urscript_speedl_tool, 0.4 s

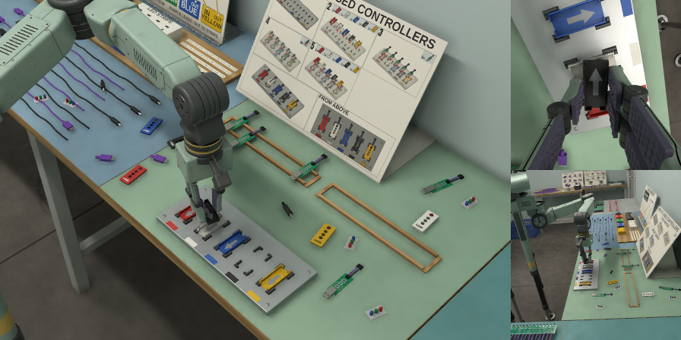R -89 941 888, -1 100 1, -90 0 -44, 23. Base. Camera 1006, 0 69 72, 100 0 0

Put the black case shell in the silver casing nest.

speedl(in_tool([0.140, -0.051, 0.000, 0.01, 0.02, 1.58]), a=5)
rq_move(217)
set_base([0.000, 0.000, 0.000])
